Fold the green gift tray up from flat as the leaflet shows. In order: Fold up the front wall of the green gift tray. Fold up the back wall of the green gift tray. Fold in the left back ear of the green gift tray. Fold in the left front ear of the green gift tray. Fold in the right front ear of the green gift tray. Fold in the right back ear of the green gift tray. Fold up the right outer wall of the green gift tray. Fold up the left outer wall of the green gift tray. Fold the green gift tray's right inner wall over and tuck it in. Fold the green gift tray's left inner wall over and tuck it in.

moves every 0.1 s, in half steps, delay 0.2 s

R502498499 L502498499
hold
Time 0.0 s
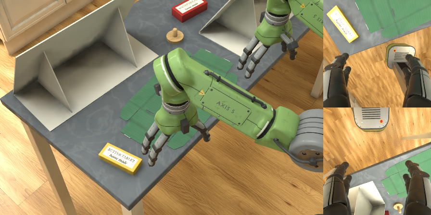C551 R569722463500600500411500455126t518426647i518574647m482574647r482426647e633687429 L505722395500600500589500545126t518574647i518426647m482426647r482574647e574681368

Re498498501 Le497516502
R504500499e500496500 L504498499e494524502
Re502496499 Le494518502
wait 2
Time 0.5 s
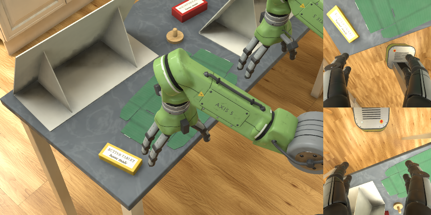C551 R569722463500600500411500455126t518426647i518574647m482574647r482426647e633686429 L505722395500600500589500545126t518574647i518426647m482426647r482574647e573683368

hold
B500501503
B502505514
B503510530
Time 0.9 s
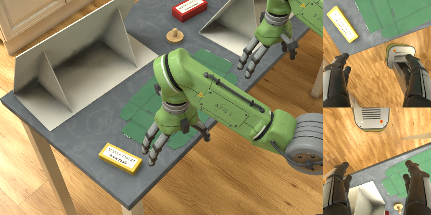C551 R569722463500600500411500455126t518426647i518574647m482574647r482426647e633686429 L505722395500600500589500545126t518574647i518426647m482426647r482574647e573684368

B505516546
B506520557
B506523564
B506523566
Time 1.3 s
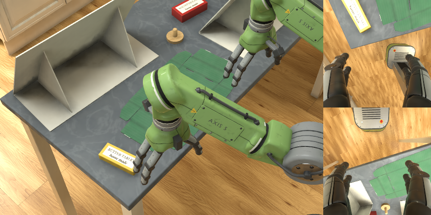C551 R555722455500600500416500446126t518426647i518574647m482574647r482426647e624686428 L498721381500600500584501554126t518574647i518426647m482426647r482574647e569684362

B506522564
B505520557
B504516546
B503510531
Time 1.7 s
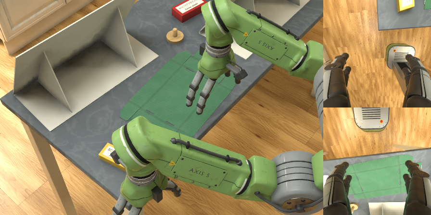C551 R528722434500600500428500430126t518426647i518574647m482574647r482426647e602686422 L487722350500600500572500570126t518574647i518426647m482426647r482574647e561684347

B502504515
R505498505
hold
hold
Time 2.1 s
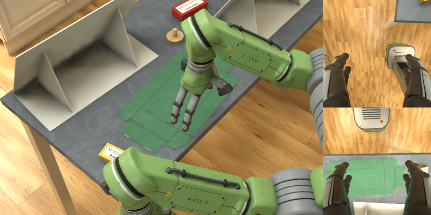C551 R520722425500600500434500425126t518426647i518574647m482574647r482426647e592686418 L486722338500600500566500575126t518574647i518426647m482426647r482574647e559684339

hold
hold
R501500512500484500500t500504500i500496500m500496500r500504500 L500502520500530500500t500495500i500505500m500505500r500495500e500498502
R503502530500470500500t500510500i500490500m500490500r500510500e499498506 L502502547500562500500t500490500i500510500m500510500r500490500e503490505
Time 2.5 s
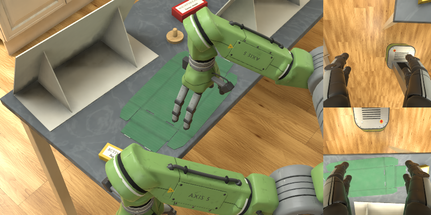C551 R520722426500600500434500425126t518426647i518574647m482574647r482426647e592686418 L486722339500600500566500575126t518574647i518426647m482426647r482574647e559684339

R506504544500466500500t500505501i500494502m500494502r500506502 L504502565500582500500t500495501i500506502m500506502r500494502
R505506548500464500500t500515503i500477504m500477504r500523504 L504502573500592500500t500485503i500523504m500523504r500477504
R503506549500464502500t500501499i500498499m500498499r500502499 L504504575500596500500t500499499i500503499m500503499r500497499
R502504547500464502500 L502506573502598500500t500501498i500498497m500498497r500502497
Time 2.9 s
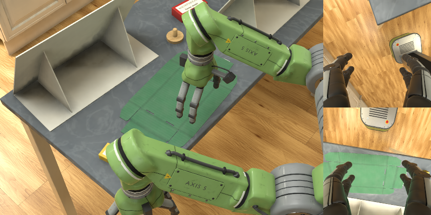C551 R520723433500600500452500413115t518434648i518566648m482566648r482434648e592685420 L486722349500600499594500535116t518566647i518434648m482434648r482566648e559683340

R502504545500464500500t500497498i500508497m500508497r500492497 L502504571502598500500t500504499i500494498m500494498r500506498
R502504545500466500500t500513502i500481501m500480501r500519501 L504504573502598500500t500485502i500521501m500521501r500479501
R503504549500466502500t500501500i500501499m500501499r500499499 L504504573502598500500t500499500i500499500m500499500r500501500
R505506548502464502500i500505499m500505499r500495499 L502504573502598500500
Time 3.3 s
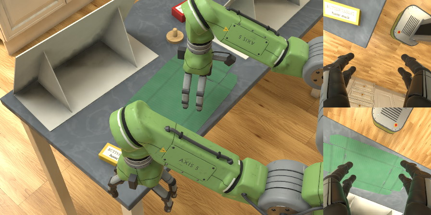C551 R520724443500600500478500402109t518437647i518562647m482562647r482438647e591684424 L486724366500600499592499461108t518563647i518439647m482439647r482561647e556686343

R505506548502464500500 L502504575500598500500
R502504547500466500500 L504504575500598500500
R502504547500466500500 L504504573502598500500i500498499m500498499r500502499
R502504547500464502500 L502504571502598500500
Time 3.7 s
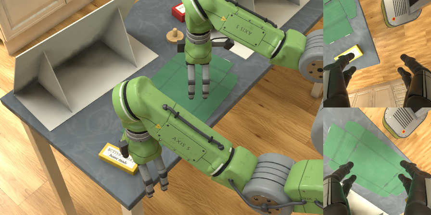C551 R520726454500600500505500400108t518437647i518562647m482562647r482438647e590683428 L486725382500600499540499408108t518562647i518438647m482438647r482561647e551689348

R504504546500464502500 L502504573502598500500
R504504546502466502500 L504504573502598500500
R502504547502466500500 L504504571502596502500
R502504547500464500500 L502502571502596502500
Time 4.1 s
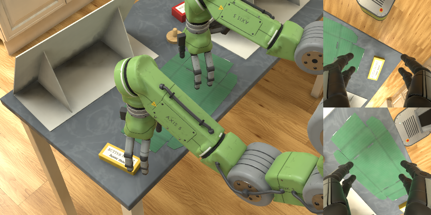C551 R520727464500600500532500405109t518437647i518563647m482562647r482437647e589681433 L486727399500600499466499406109t518563647i518437647m482437647r482563647e545691356

R502504547500464502500 L502502573502598500500
R502504547500466502500e495470524 L504504573500598500500
R504504546500466500500 L504504571500598502500
R504504544502466500500 L502502571502598502500
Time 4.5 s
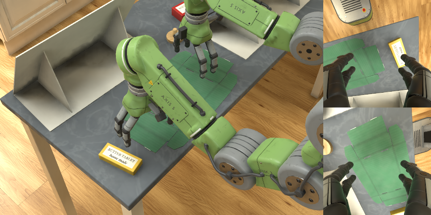C551 R520728475500600500557500418109t518437647i518563647m482562647r482437647e587679438 L486728415501600499411500455110t518563647i518437647m482437647r482563647e540692365

R502502536502464502500 L502502571502598500500
R501500524500466502500 L503502569502594500500
R503500512500480502500 L504502556502578502500
L502500538502556502500
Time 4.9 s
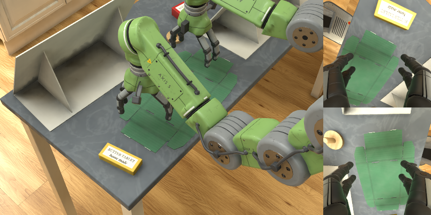C551 R520729483500600500575500434109t518437647i518563647m482562647r482437647e586673443 L486729430500600499402501520110t518563647i518437647m482437647r482563647e535691376

R503498497 L502498518502528502500
L502498502502508502500
Le502480498
L502498498
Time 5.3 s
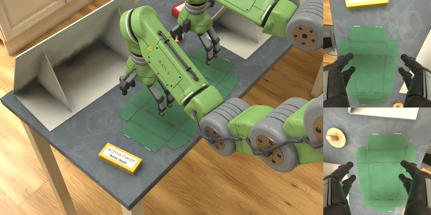C551 R520730485499600500580500441109t518437647i518563647m482562647r482437647e586673444 L486730439500600500420500560110t518563647i518437647m482437647r482563647e533687382

hold
Le498478500
R503498497
L503496497
hold
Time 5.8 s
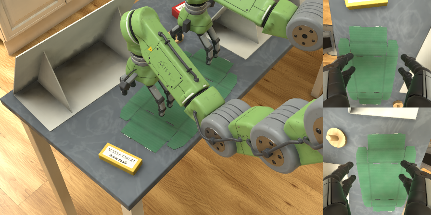C551 R520730485499600500580500440109t518437647i518563647m482562647r482437647e586673444 L486730439500600500420500560110t518563647i518437647m482437647r482563647e534688381

hold
L502498498
R502498500
R494506499500500498500 L499506506500500498500
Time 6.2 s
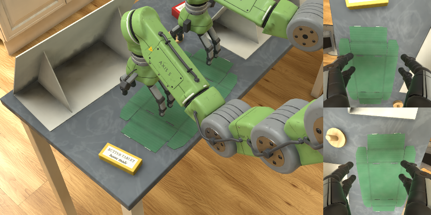C551 R520730485499600500580500440109t518437647i518563647m482562647r482437647e586673443 L486730439500600500420500560110t518563647i518437647m482437647r482563647e534688381

R475520497497500497500 L495520524497500497500
R460536497497500497500 L491536535497500497500
R457552499497500497500 L488552539497500497500
R469554499497500497500 L490554529497500497500
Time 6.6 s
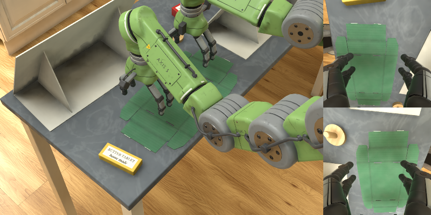C551 R518732485501600499580499440109t518437647i518563647m482562647r482437647e583672445 L486732441501600499420502560110t518563647i518437647m482437647r482563647e532686383

R485544499498500498500 L497544513498500498500
R500532498500500498500 L502532502500498500500
R505522497 L505520497
R503512495 L503512497
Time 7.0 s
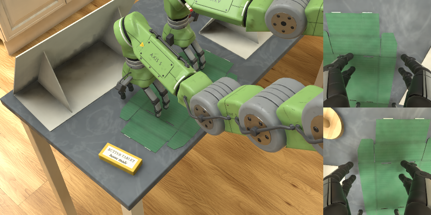C551 R510744485505600496580493441109t518437647i518563647m482563647r482437647e574667448 L483744448505600496420507559110t518563647i518437647m482437647r482563647e529680389

R503504497500500502500
hold
hold
R507502494 L507502494
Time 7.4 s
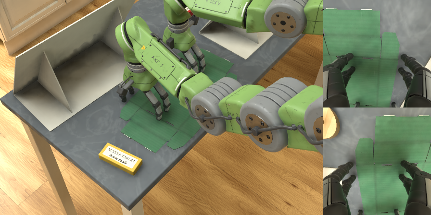C551 R511746485505600496580494441109t518437647i518563647m482563647r482437647e573667449 L483747448505600496419506559110t518563647i518437647m482437647r482563646e529679389

R514504491 L514506489500502498500
R525504482500502498500 L524504480500504498500
R535502474500504498500 L537504471498506498500
R544502466500506498500r500503501 L546504465498506498500r500497501
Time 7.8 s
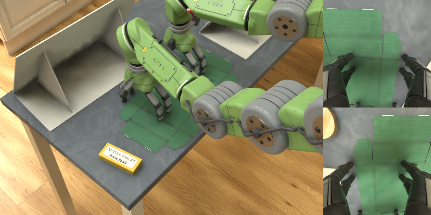C551 R512747484504600497580495440110t518437647i518563647m482563647r482435646e574669448 L485747447504600497420505560112t518565646i518437647m482437647r482565646e530681388

R549502460498506498500r500504501 L551504460498506498500t500497500
R551502460498506498500r500504501 L552504458498508498500r500496501
R549502462r500504501 L551502460497508497500
R547502463497506497500 L542502468497508497500r500495501
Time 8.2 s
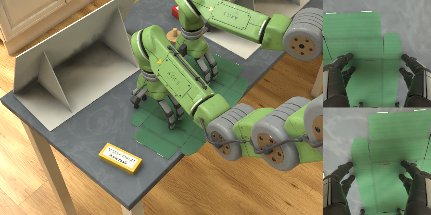C551 R521747477503600497578495437110t518437646i518563647m482563647r482435646e584678441 L494747440503600497423504563110t518563646i518437647m482437647r482565646e537691381

R546502465499506496500r500504500 L530504477497506497500
R538502469499506496500 L519504483497504497500r500496502
R530502477497506497500 L512504489r500495502
R519502483r500502501 Lt500499501
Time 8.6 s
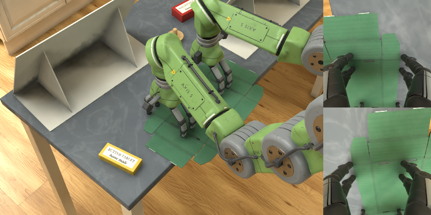C551 R530747470504600497575495434110t518437647i518563647m482563647r482437646e595685435 L502747434503600497426504567109t518563646i518437647m482437647r482564646e544697374

R512502491 Lr500492502
R507502494 L503504497
Lr500492501
hold
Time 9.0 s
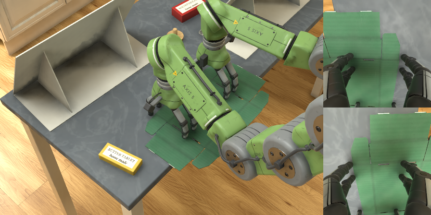C551 R534747467504600496574495432110t518437647i518563647m482563647r482436646e599687432 L502747433504600497426505567110t518563647i518437647m482437647r482565646e544697373

Lr500492501
R502502498t500504500i500498500m500498500r500506501 L503502497t500497500i500503500m500503500r500494501
R500492498t500509500i500492500m500492500r500510501 L509492494498500498500t500492500i500509500m500509500r500491500
R497484497497500497500t500512500i500489500m500489500r500513500 L517480492500500500500t500489500i500512500m500512500r500487500
R485480499495498495500t500509500i500489500m500489500r500512500 L532478489t500491500i500512500m500512500r500488500
R474482502t500505500i500489500m500489500r500511500 L546488484500500502500t500494500i500512500m500512500r500488500
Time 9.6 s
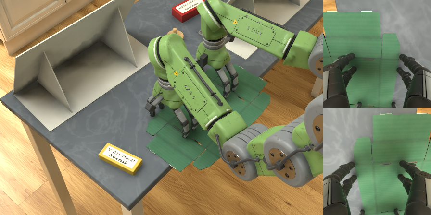C551 R534746467504600496573494432103t518441647i518560647m482560647r482440647e599687432 L503746433504600497426505567102t519559647i518441647m482441647r482558647e545698373

R468488503497500497500t500504500i500488500m500489500r500512500 L551496482500500502500t500496500i500512500m500512500r500488500
R468492503497500495500t500505500i500488500m500488500r500512500 L553496482502498502500t500495500i500512500m500512500r500488500
R466494503497500497500t500507500i500488500m500488500r500512500 L551498482t500493500i500512500m500512500r500488500
R466496503498498498500t500508500i500488500m500488500r500512500 L549500483500500502500t500491500i500512500m500512500r500489500
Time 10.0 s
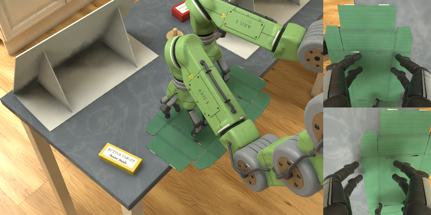C551 R528743467508599492574489433076t518451647i518543647m482544647r482457647e592682435 L514743429502600498426502567075t519549647i518458646m482458646r482541647e550701368

R474496502498498498500t500508500i500490500m500490500r500505500 L542500485502500502500t500491500i500505500m500505500r500495500
R482496500497500497500t500511500i500495500m500495500r500505500 L530500487t500489500i500505500m500505500r500496500
R491498498t500512500i500497500m500497500r500504500 L515498495500500500500i500501500m500501500r500499500
Rt500512498i500481495m500481495r500520495 L506498499t500488498i500521495m500520495r500479495
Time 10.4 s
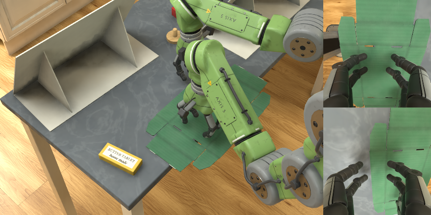C551 R521742468512599490574485434053t518461647i518530647m482530647r482468647e583677439 L523743426500600500425500567053t519538647i518469647m482469647r482531647e557704361

R502498500t500501500i500499500m500498500r500502500 Lt500498500i500502500m500502500r500498500
Rt500504499i500497499m500497499r500503499 Lt500494499i500505499m500505499r500496499
Rt500499501i500508502m500508502r500492502 L502502500t500500501i500492502m500492502r500509502
R506498501498498500500 L505512503500498500500
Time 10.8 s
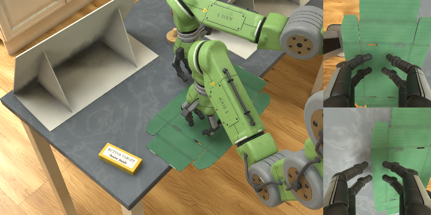C551 R520742468512599490574484434034t518472646i518522646m482522646r482478645e581675440 L524743426500600500425500567034t519528646i518478645m482478645r482521645e558704360

R507498503498498498500 L505520505i500495501r500505501
L505522505t500501500
L504520501502498502500
R504500499498500498500 L505512495508498508500
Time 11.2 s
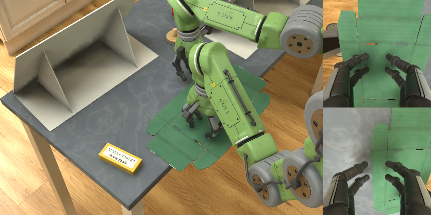C551 R521742469513599489574483435039t518472647i518527647m482527647r482473647e581675440 L525747427500600500425500566039t519528647i518473646m482473646r482528647e558704360

R504502499497500497500 L507512494514500515500
R502500500497500497500 L507512494516500519500i500499501
L507512494516500519500
R507500494498500498500 L503512495511500512500r500502501
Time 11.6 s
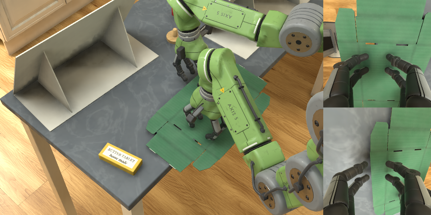C551 R521742468514598487574481435040t518472647i518528647m482527647r482472647e580674441 L525747427492599507425489565039t519528647i518473646m482472646r482527646e560706356

R515504486 L502512498503500505500i500498501
R521506483 Lm500499501
R521506483 L500512500498500498500
R513502487t500501500 L500512500492500492500
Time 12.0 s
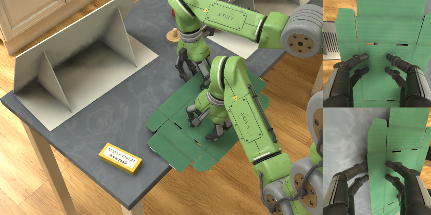C551 R524743466515598486574479435040t518472647i518528647m482528647r482472647e581675440 L525747427484598514426479564039t519528647i518473646m482472646r482527646e564707350

R508496492500500500500 L498514500486500483500t500501500i500498501
R507492492502498502500t500504500 L497518503481500480500m500500501
R510492490505498505500t500505499 L498520500481500480500i500498501m500500501r500504502
R513488485506500507500t500506499 L500522498487498487500t500503501r500505502
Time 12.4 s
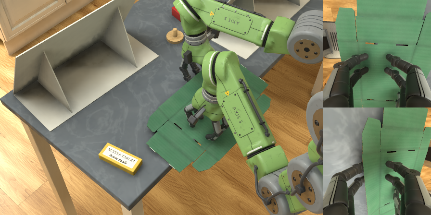C551 R526743465515598487574480435043t519469647i518528647m482528647r482471647e585677438 L525747427492599508425489566039t518527646i518472647m482471647r482526646e562706354

R515484482506500507500 Lr500506503
R518484482t500505499 Lt500504502i500500501m500502501r500507503
R520488481r500502499 Lt500505502r500508503
R520492481t500504499r500503499 Lm500503501
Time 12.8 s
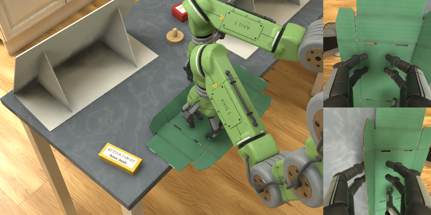C551 R529741462510599491575486435040t519471647i518528647m482528647r482471647e591681434 L525747428499600501425498566039t518526646i518471647m482470647r482525645e558704360

R522496481r500504499 Lm500503500r500509503
R524502478 Lt500505502i500500501
R522508481t499505499r500505499 Lt500506502i500501500r500510503
R514506489 L503522495i500500499r500510502
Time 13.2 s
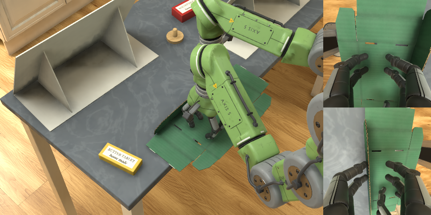C551 R533739458510599491575487435040t519471647i518528647m482528647r482470647e596682431 L525747427499600501425498566039t518526646i518471647m482471647r482525646e558704360

Rr500505499 Li500499500m500502500r500510502
Rt500503499 Lr500510502
L502520498498500498500
hold
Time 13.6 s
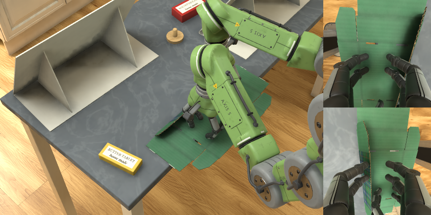C551 R536740455510599491575487435038t518474647i518528647m482528647r482472646e599684429 L525747427499600501425499566039t518528647i518473646m482472646r482527647e558704360

Rt501501499
R500502500500502500500t501499500i500502500m500503500r500501500 Lt499505500i500498501
R498496502500504500500t501492500i500508500m500508500r500495500 Lr500510501
R495490507502506502500t500490500i500508500m500508500r500493500 Lr500511501
R484490520505504505500t500491500r500493500 Lt500501501
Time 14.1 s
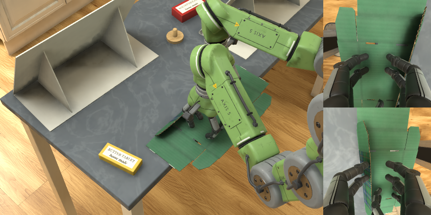C551 R536740455510599491575487435038t519474646i518528647m482528647r482472646e599684429 L525747427500600501425499566040t518529647i518473646m482472646r482527647e558704360

R475492526505502505500t500496500r500495500 Lt500497499i500505500m500506499r500497500
R480482519505500505500t500499501r500497500 Lt501489498i500514497m500514497r500484497
R495470505506500507500 L502518498t500483495i500523493m500523493r500474493
R520476481508500510500t500501500r500501500 L501504496500502500500t500485496i500523493m500519494r500475493
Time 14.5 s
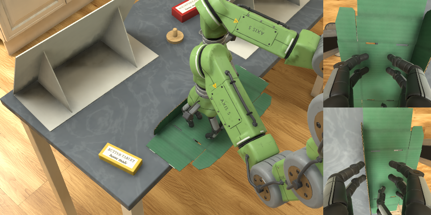C551 R533737459507600494573491432056t519463646i518535647m482536647r482464646e598683430 L525747427500600500425499566042t518531647i518473646m482472646r482530646e558704361

R544492457513500513500 L501486496500506498500t500507502i500489503m500487503r500509502
R563504441513500513500 L490476508t500514505m500480506
R571512433513500513500 L476482522t500511503r500517505
R568522436511500512500 L468496530
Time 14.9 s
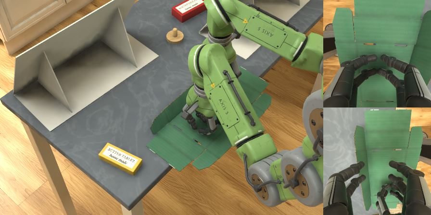C551 R536734456499600501573501432056t519464646i518536647m482536647r482463646e606686425 L524747428500600500426500567012t518517644i518490642m482490642r482511642e558704361

R561530443511500512500 L468506532
R551534454511500512500e593514469 L480512521
R544534459513500513500 L493516506500500502500
R539528465518500518500 L500516498
